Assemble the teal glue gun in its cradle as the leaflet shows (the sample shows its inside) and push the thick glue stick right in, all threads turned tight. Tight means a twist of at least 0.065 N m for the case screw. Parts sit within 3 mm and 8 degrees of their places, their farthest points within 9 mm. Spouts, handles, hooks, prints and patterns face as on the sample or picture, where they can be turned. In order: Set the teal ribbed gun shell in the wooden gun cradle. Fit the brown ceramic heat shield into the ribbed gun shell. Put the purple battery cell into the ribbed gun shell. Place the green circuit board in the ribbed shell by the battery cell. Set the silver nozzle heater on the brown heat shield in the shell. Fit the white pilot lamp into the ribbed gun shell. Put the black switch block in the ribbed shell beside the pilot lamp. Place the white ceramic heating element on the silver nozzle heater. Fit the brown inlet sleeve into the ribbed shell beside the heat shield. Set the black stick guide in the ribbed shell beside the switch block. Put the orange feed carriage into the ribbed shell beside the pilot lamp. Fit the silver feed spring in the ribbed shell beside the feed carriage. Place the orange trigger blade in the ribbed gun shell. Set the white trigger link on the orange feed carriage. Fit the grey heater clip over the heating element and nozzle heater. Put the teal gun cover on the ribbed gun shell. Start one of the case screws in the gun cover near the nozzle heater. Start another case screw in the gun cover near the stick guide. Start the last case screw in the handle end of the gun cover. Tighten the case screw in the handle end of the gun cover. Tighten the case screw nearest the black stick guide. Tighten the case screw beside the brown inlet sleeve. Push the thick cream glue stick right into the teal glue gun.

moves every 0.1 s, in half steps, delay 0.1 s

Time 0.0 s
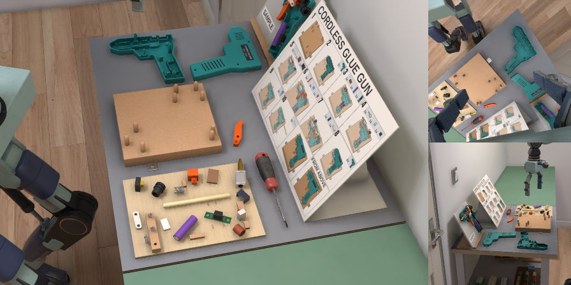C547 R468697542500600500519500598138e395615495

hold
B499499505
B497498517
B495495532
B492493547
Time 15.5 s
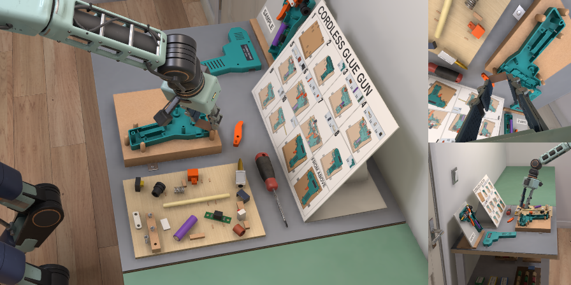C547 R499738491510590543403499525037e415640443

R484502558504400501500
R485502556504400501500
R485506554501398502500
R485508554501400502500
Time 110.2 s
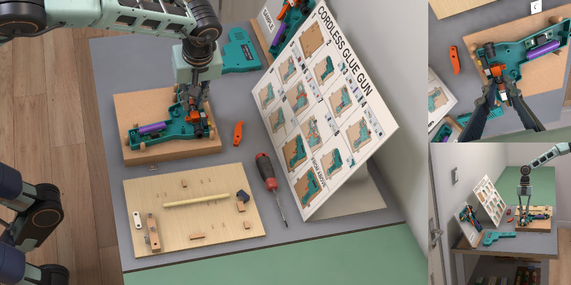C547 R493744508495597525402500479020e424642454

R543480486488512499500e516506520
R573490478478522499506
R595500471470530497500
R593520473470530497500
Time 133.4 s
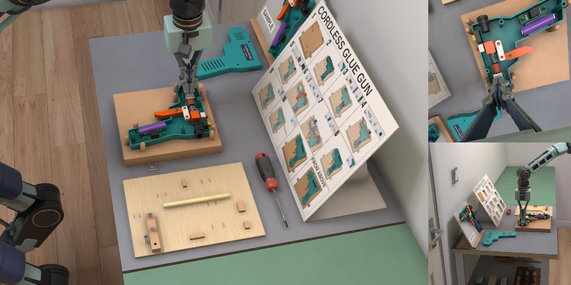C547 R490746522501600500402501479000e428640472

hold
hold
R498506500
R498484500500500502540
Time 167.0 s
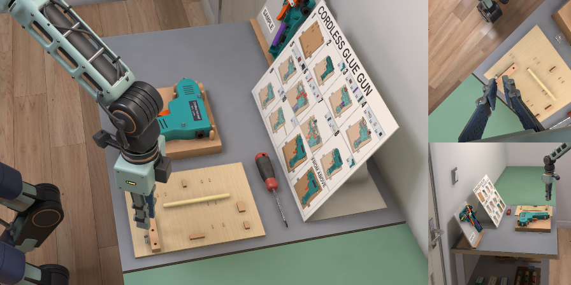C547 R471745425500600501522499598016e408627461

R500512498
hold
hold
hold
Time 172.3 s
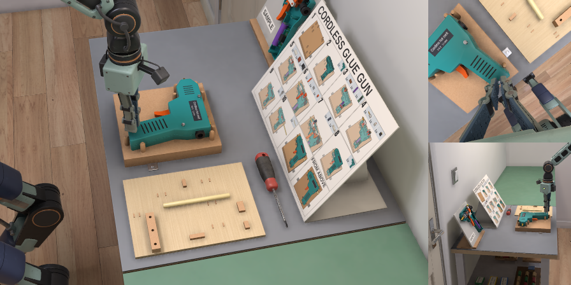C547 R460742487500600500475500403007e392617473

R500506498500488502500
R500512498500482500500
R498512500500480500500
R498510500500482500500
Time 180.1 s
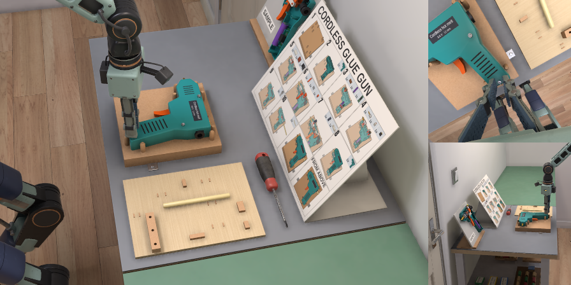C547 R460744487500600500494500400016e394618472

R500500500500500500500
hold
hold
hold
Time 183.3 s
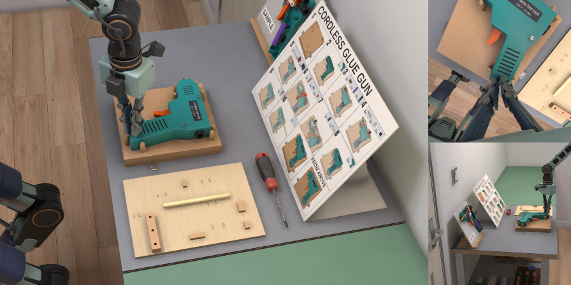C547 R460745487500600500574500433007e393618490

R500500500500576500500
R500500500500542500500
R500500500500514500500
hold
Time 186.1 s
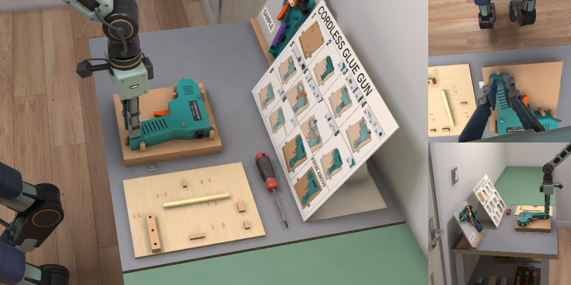C547 R460744487500600500441500581016e393617481

R500500502500382500500
R500500500500382500500
R500500500500384500500
R500502500500384500500
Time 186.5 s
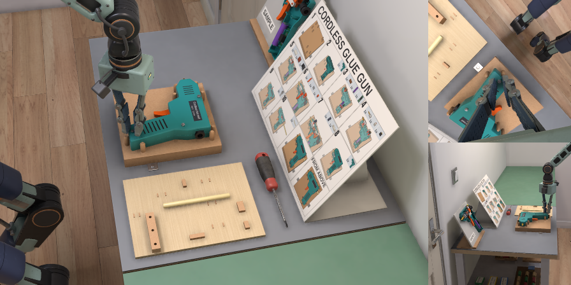C547 R460744487500600500400500506016e393618478

R500502500500384498500
R500500500500382498500
R500500500500382500500
R500502500498388500500
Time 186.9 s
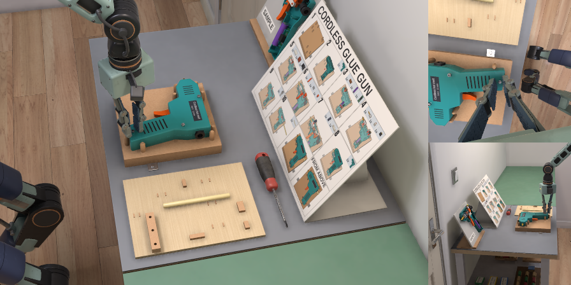C547 R460744487500600501433500426016e394618475

R500500500500404500500
R500500500500426500500
R500500500500456500500
hold
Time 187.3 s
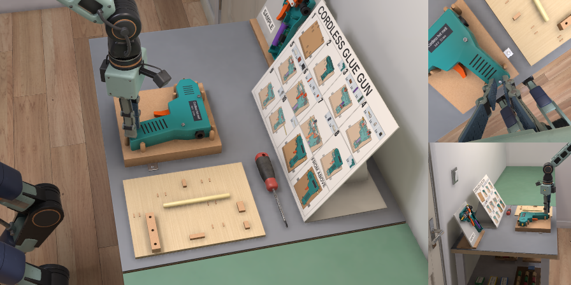C547 R460744487500600500491500400016e394618473

hold
hold
R500502500
R500502500500500500484
R500502500
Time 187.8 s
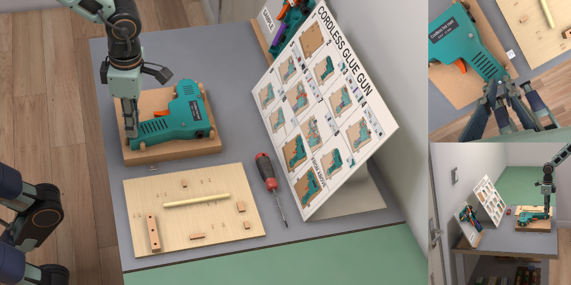C547 R460744487500600500494500400016e394618473

hold
hold
hold
hold
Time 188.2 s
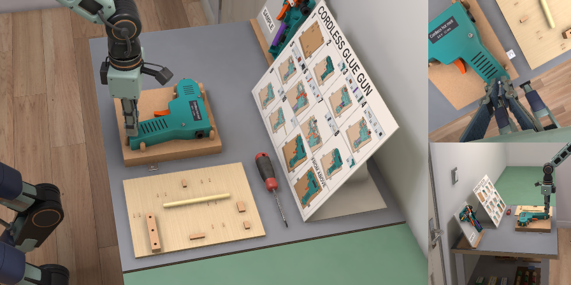C547 R460745487500600500494500400007e394618473

R500500500500506500500
R500500500500530500500
R500500500500560500500
R500500500500588500500
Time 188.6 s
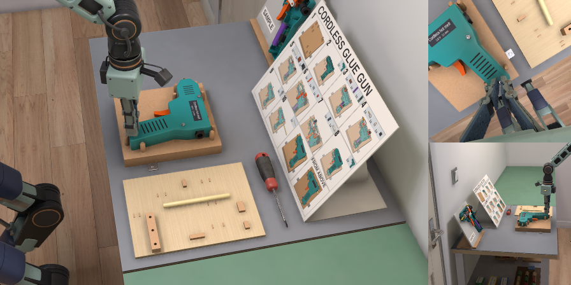C547 R460745487500600500478500402007e394618474

R500500500500606500500
R500500500500614500500
R500500500500616500500
R500500500500616500500
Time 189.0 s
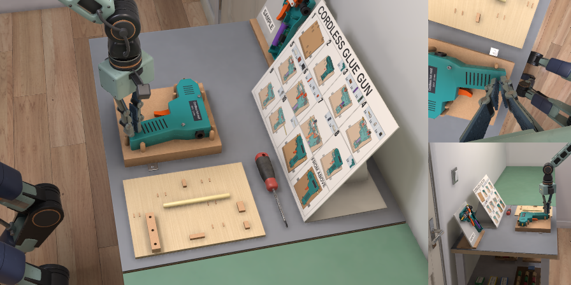C547 R460745487500600500415500447007e394618477

R500500500500618500500
R500500500500618500500
R500500500500616500500
R500500500500618500500
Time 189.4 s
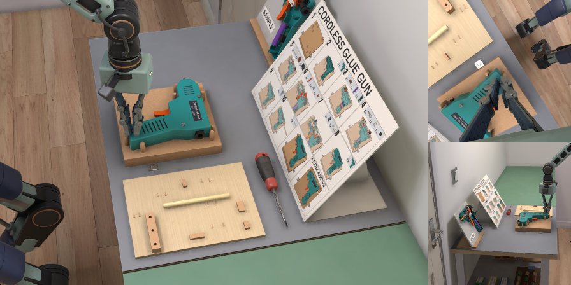C547 R460745487500600500406500533007e394617480

R500500500500616500500
R500500500500618500500
R500500500500618500500
R500500500502616500500
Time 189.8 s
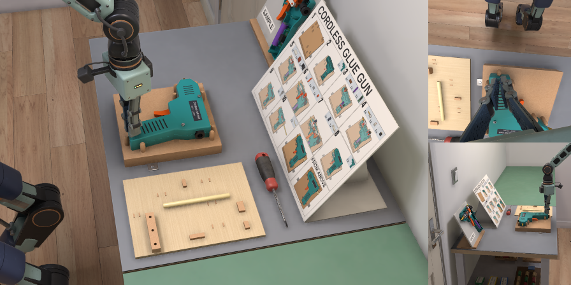C547 R460745487500600500466500594007e393617483

R500500500502616500500
R500500500500618500500
R500500500500618500500
R500500500500616500500
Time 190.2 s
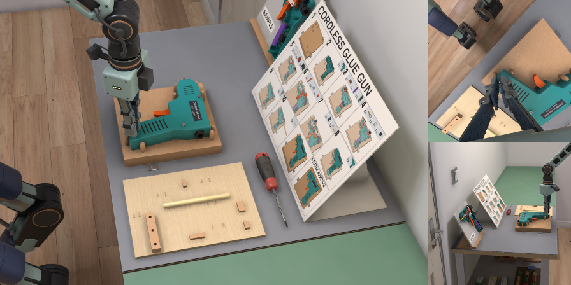C547 R460745487500600500551500586007e393617485

R500500500500618500500
R500500500500618500500
R500500500500618500500
R500500500500616500500
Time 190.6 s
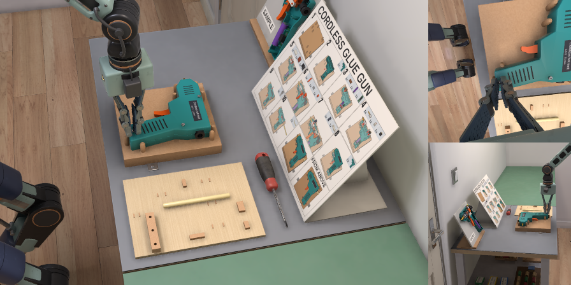C547 R460745487500600500599500514007e393617488

R500500500500616500500
R500500500500616500500e501500504
R500500500500612500500
R502500500500598500500
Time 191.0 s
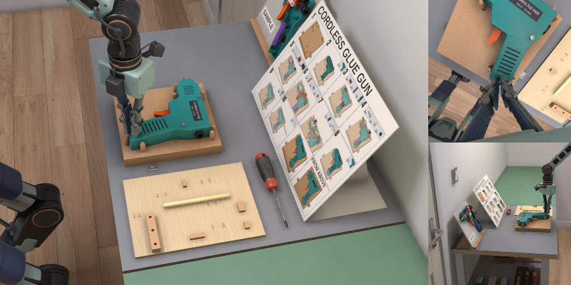C547 R460745487500600500574500433007e393618490

R502500500500576500500
R500500500500544500500
hold
hold
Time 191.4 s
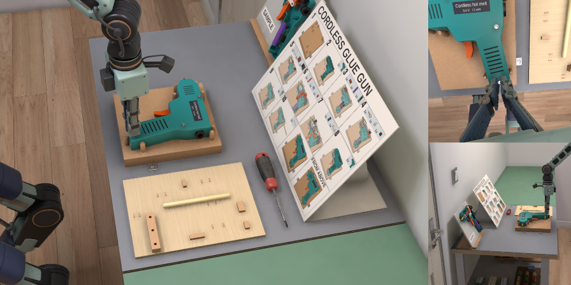C547 R460745487500600500537500407007e393618491

hold
R500500500500500500510
hold
hold
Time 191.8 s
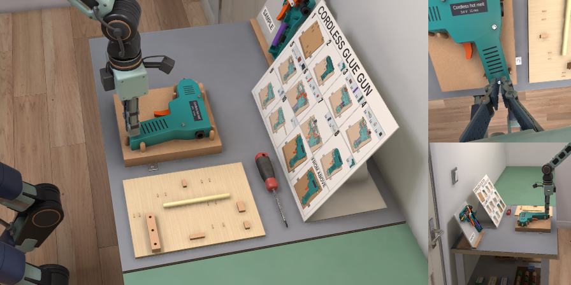C547 R460745487500600500536500407015e393618491

hold
R500500500500484500500
R500498500500458500500
R500498500500430500500
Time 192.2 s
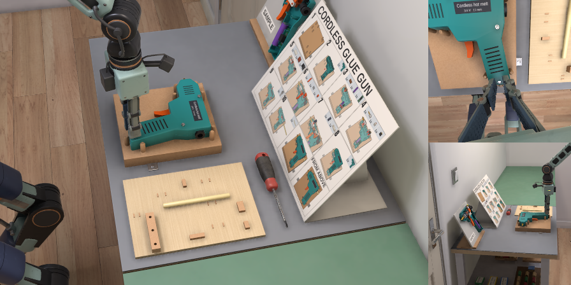C547 R460744487500600500549500413017e393617490

R500498500500406500500
R500500500500394500500
R500500500500390500500
R500500500500390500500
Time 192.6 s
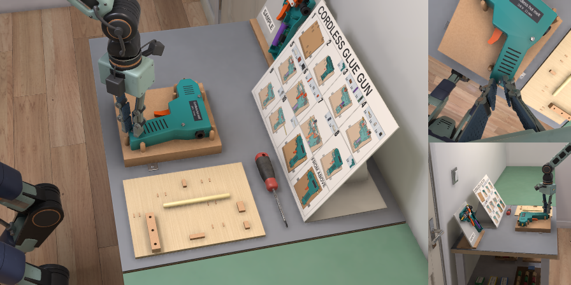C547 R460744487500600500596500472017e393617488

R500500500500390500500
R500500500500390500500
R500500500500388500500
R500500500500388500500
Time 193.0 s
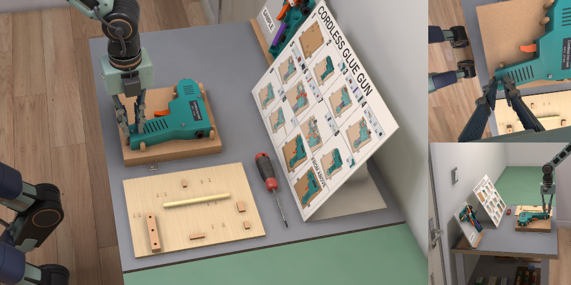C547 R460744487500600500585500552017e393617486

R500500500500388500500
R500500500500390500500
R500500500500390500500
R500500500500390500500
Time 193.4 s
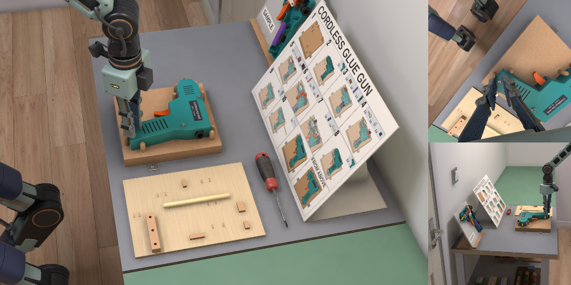C547 R460744487500600500519500598017e393617484

R500500500500388500500
R500500500500388500500
R500500500500388500500
R500502500500390500500
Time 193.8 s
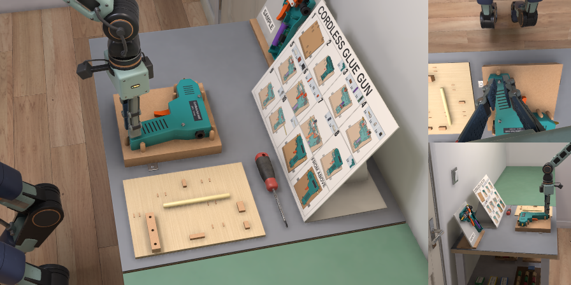C547 R460744487500600500439500579017e393617482

R500502500500390500500
R500502500500400500500
R500500500500418498500
R500500500500446498500
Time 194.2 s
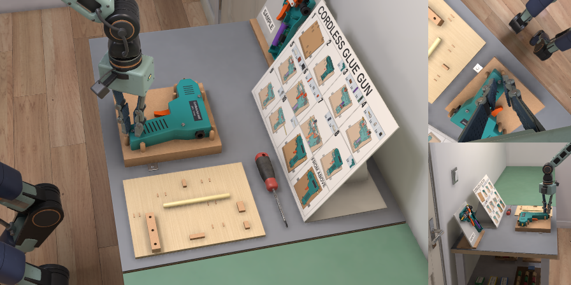C547 R460744487500600501402500517017e393617480

R500500500500474500500
hold
hold
hold
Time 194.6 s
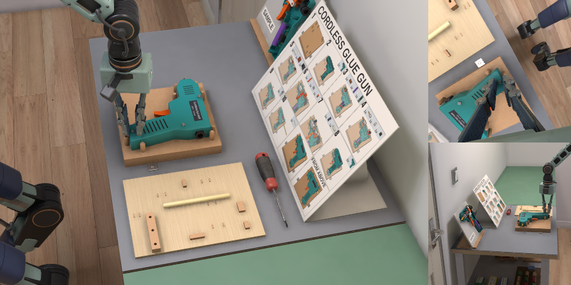C547 R460744487500600501400500506017e394617479

R500502500
R500502498498500500483
R500502498
hold
hold
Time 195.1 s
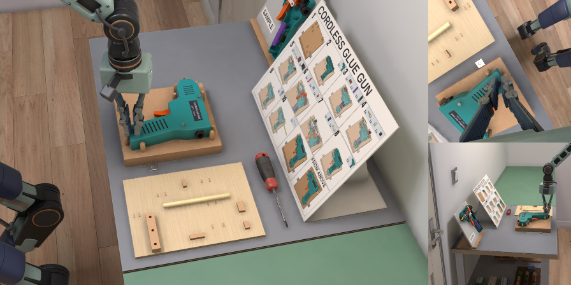C547 R460745487500600500400500506008e394617479

hold
hold
R500502500500506500500
R500502500502528500500
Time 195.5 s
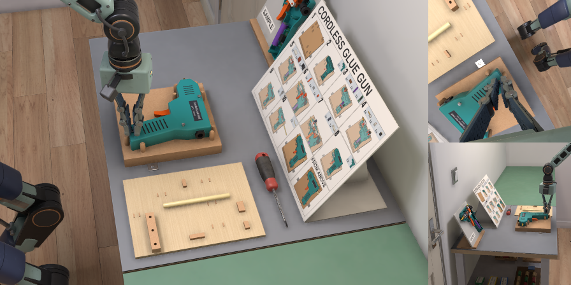C547 R460745487500600500400500508007e394617480

R500502500502556500500
R500500500500584500500
R500500500500602500500
R500500500500610500500
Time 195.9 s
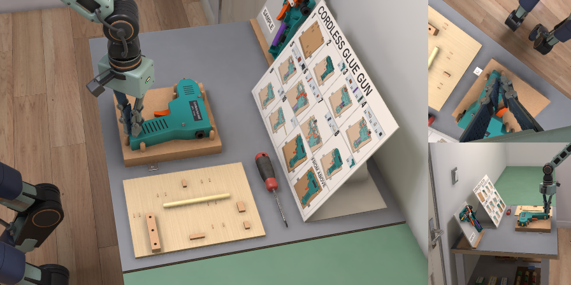C547 R460745487500600500421500561007e394617481

R502500500500610500500
R502500500500610500500
R500500500502610500500
R500500500502610500500
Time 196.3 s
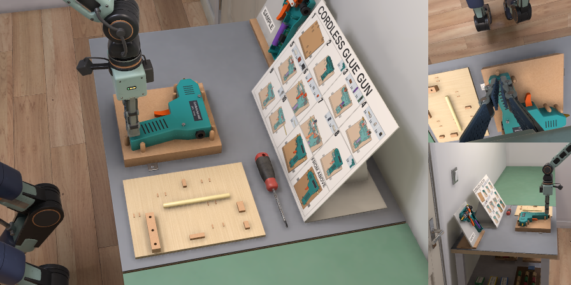C547 R460745487500600500492500600007e394617484

R500500500500612500500
R500500500500610500500
R502500500500610500500
R502500500500612500500
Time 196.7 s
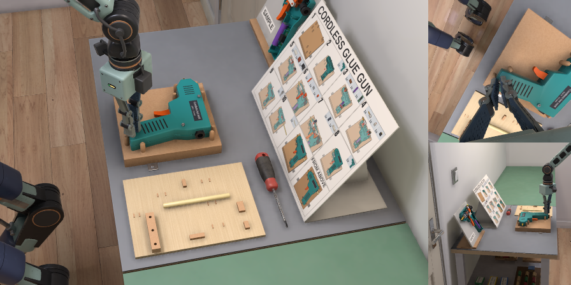C547 R460745487500600500568500573007e394617486

R502500500500614500500
R500500500500612500500
R500500500500612500500
R500502500500612500500
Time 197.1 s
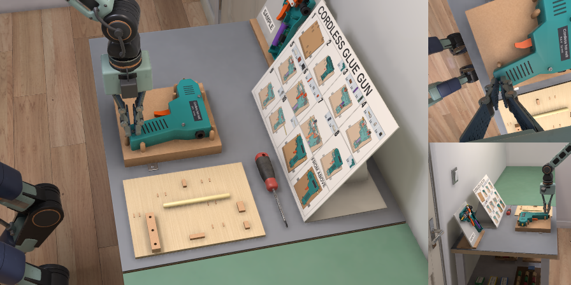C547 R460745487500600500600500498007e394617488

R502500500500614500500
R500500498500612500500e501500504
R500500498500610500500
R500500498500594500500
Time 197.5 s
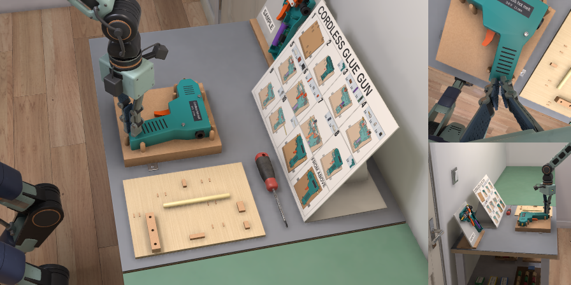C547 R460745487500600500566500425007e394617490

R500500500500572500500
R500500500500544500500
hold
hold
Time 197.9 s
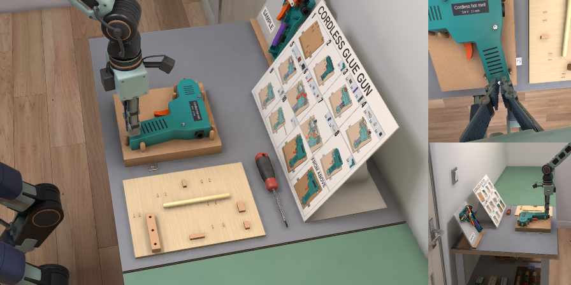C547 R460745487500600500536500407007e394618491

hold
R500500500500500500510
R500500500500500500509
hold
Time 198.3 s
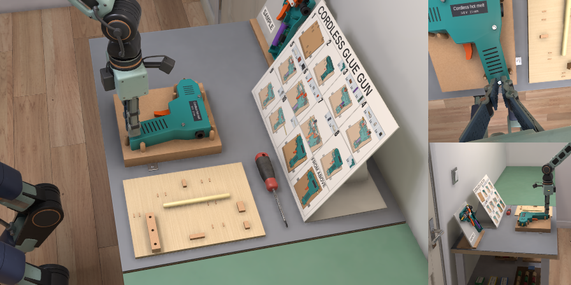C547 R460744487500600500536500407016e393618491

hold
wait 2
R500500500500454500500
R500500500500408500500
R498500500500394500500
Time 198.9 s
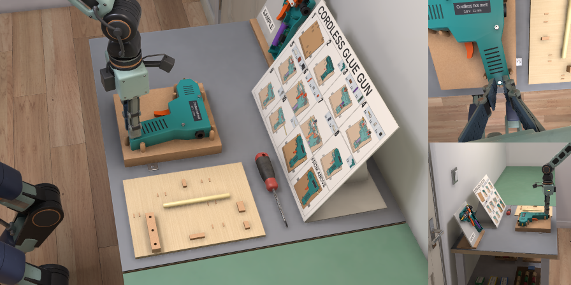C547 R460744487500600500557500418016e393617490

R498500500500402500500
R500500500500438500500
R500502500500478500484
hold
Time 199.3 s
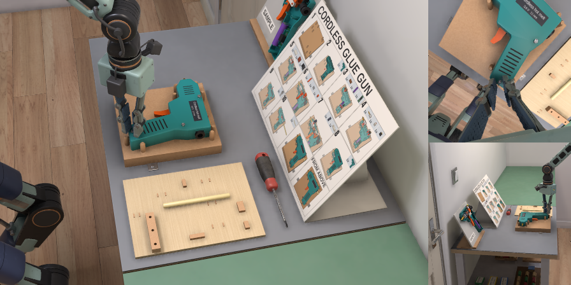C547 R460744487500600500593500462016e393617489

hold
hold
hold
hold
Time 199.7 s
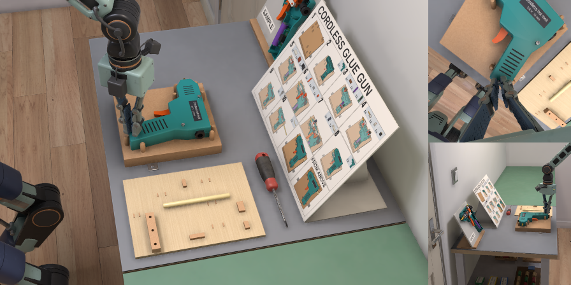C547 R460745487500600500593500462007e393617489

R500502500500508500500
R500502500500544500500
R500500500500584500500
R500500500500604500500
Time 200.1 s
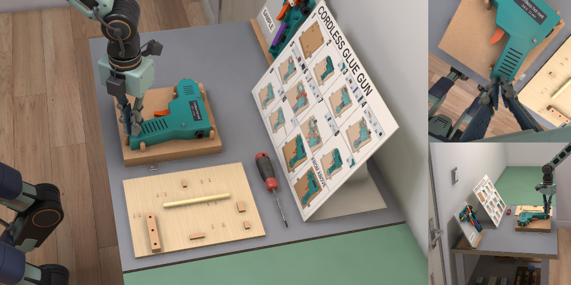C547 R460745487500600500582500443007e393617490

R502500500500600500500
R502500500500560500500
R500500500500522500510
R500500500500504500509
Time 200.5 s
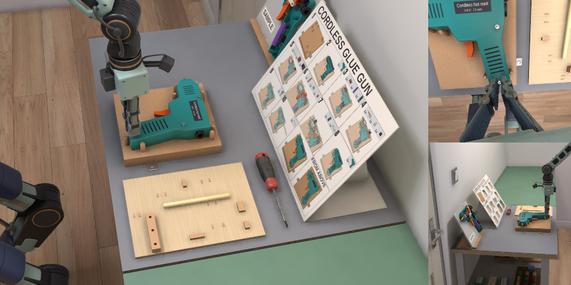C547 R460745487500600500538500407007e393618492

hold
hold
hold
hold
R500500500500474500500
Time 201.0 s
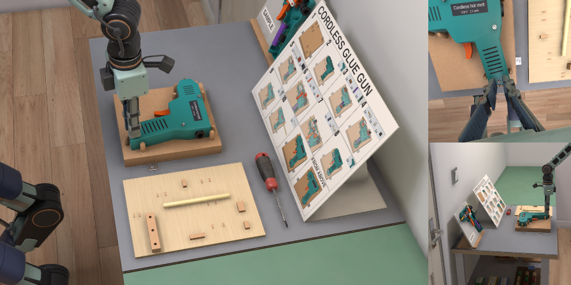C547 R460745487500600500537500407016e393618492

R500498500500444500500
R500498500500420500500
R500498500500406500500
R500498500500398500500
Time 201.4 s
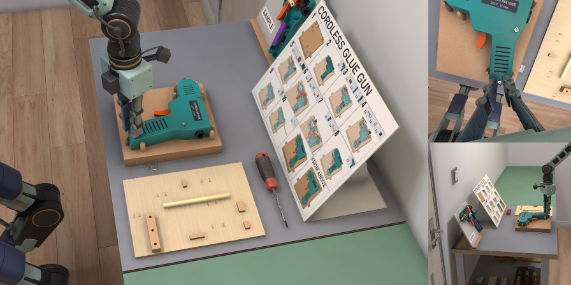C547 R460744487500600500580500440016e393617490

R500500500500394500500
R500500500500394500500
R500500500500396500500
R500500500500398500500
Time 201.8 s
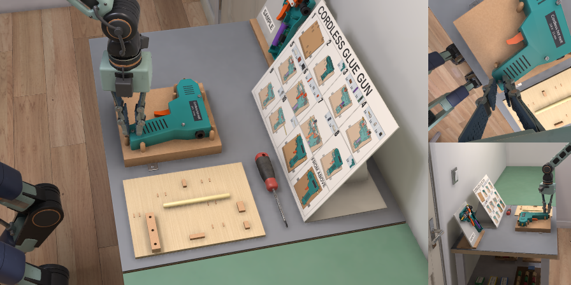C547 R460744487500600500599500516016e393617488

R500500500498396500500
R500502500498396500500
R500502500500398502500
R500502500500412502500
